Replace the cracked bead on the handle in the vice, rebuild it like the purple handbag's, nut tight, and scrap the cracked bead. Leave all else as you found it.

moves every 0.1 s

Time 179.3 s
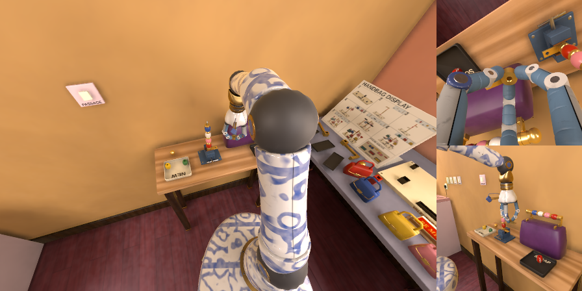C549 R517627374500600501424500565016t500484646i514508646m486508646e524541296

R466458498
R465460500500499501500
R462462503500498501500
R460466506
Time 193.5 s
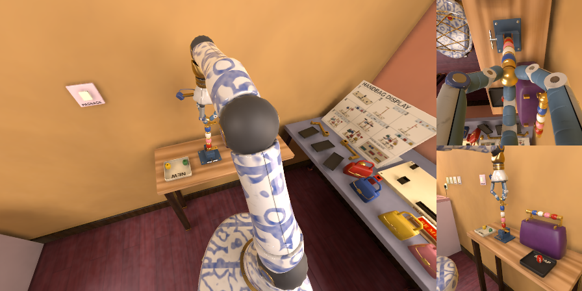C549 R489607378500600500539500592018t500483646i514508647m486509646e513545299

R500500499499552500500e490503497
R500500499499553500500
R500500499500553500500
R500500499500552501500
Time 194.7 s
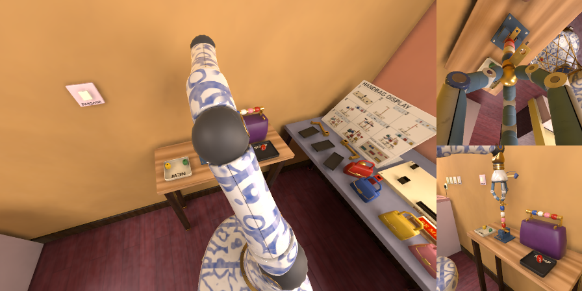C549 R489607377500600500539500408018t500482646i514508646m485508646e502549297

hold
R499500500500501500500
hold
Rt500511495i485492492m513491493
Rt500504499i495497498m505497498
R499500499500498500500t500499500i501500500m499500500
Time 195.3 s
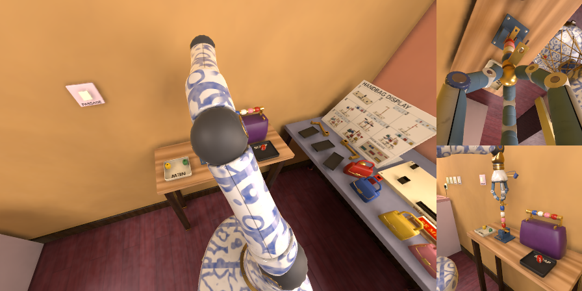C549 R489607378500600500535500406018t500482646i514508646m485508646e501549297

Rt500499500i501500500m499501500
Rt500498499i501501499m498501499
Rt500498499i501501499
R500500500500497500500t500496500i503502500m496502500
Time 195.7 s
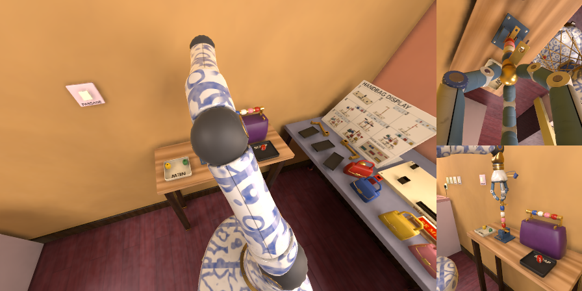C549 R489607377500600500536500407024t500479646i517509646m484509645e501549297

R500500500500479500500t500497500i503502500
R500500500500459500500t500499500
R501499501500450500500
R501499500501448500500t500500501i501501500
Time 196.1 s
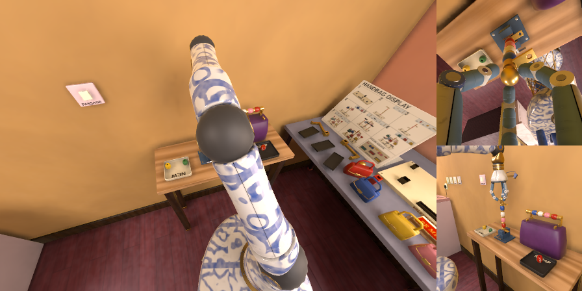C549 R489607377500600500578500437030t500477646i520511646m480511646e504548298

R501500500501448500500m499501500
R500499500501447500500t500499500
R500500500500447499500t500499500m499501501
R500500500500448499500
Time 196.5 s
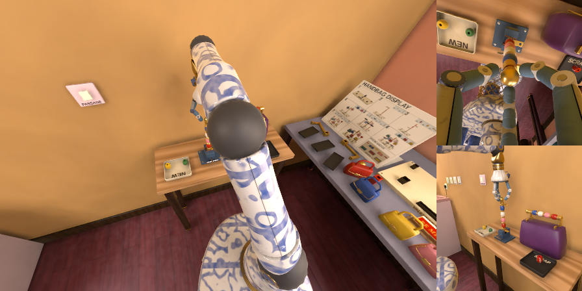C549 R489607377500600500599500513032t500476646i521512646m480512646e508546298

R500499500500448500500
R501499500500448500500
R501500500501448500500
R500500500501447500500e504498500
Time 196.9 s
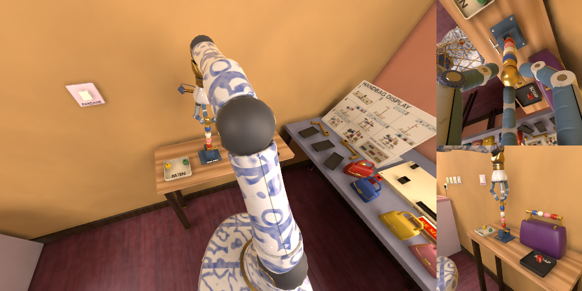C549 R489607377500600500560500580032t500476647i521512647m479512647e512545299

R500500500500447499500
R500500500500447499500
R501500500500449500500
R501499500500449500500
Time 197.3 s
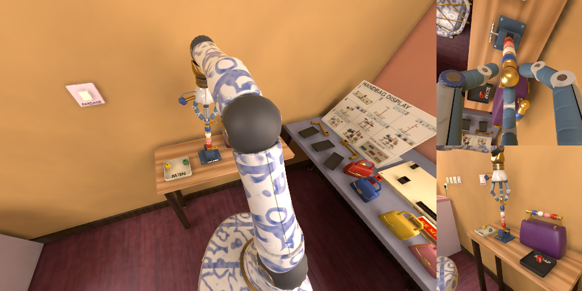C549 R489607377500600500483500599032t500476647i521512647m479512647e514545300

R500500500500448499500
R500500500500448499500
R500500500500448500500
R500500500500448500500
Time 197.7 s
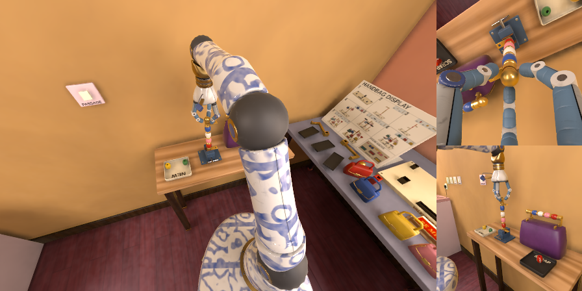C549 R489607377500600500418500557032t500476647i521512647m479512647e517544301

R500500500501448500500
R500499500501448500500
R500499500500447499500
R500500500500447499500
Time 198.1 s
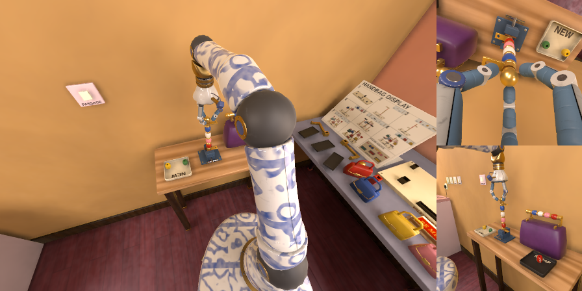C549 R489607378500600500402500480032t500476647i521512647m479512647e520544302

R500500500500448500500
R501499499501448500500
R501500500501448499500e502499500
R500500500500448499500
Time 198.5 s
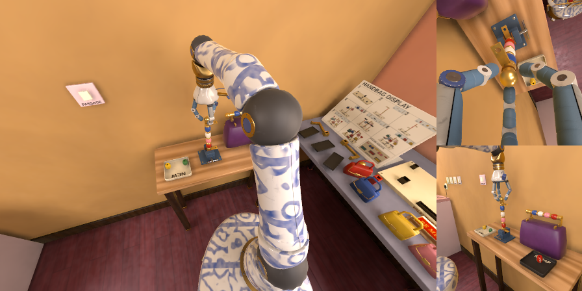C549 R489607378500600500447500415032t500476647i521512647m479512647e522544303

R499500500500448500500
R501500500500452500500
R501500500500470500500
hold
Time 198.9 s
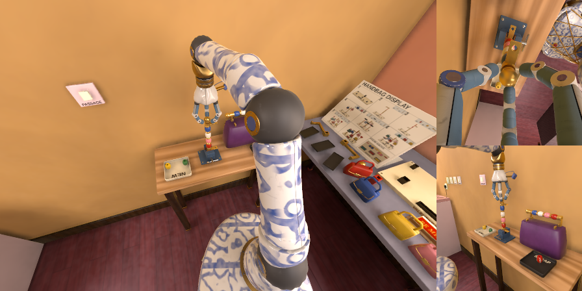C549 R489607377500600500510500400032t500476647i521512647m479512647e524545304

R500500500
hold
Rt500503500i498499500m503498500
R500500500t500505500i496498500m505497500
R500501500500501500500t500505500i496498500
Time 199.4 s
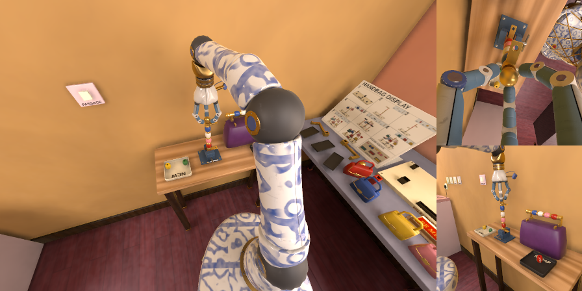C549 R489607377500600500511500401028t500478647i519511647m481511647e524545304

Rt500505500i496498500m505497500
Rt500501500i496498500m505497500
Ri498499500m501499499
R500501500500504500500t500507497i493496496m509495495
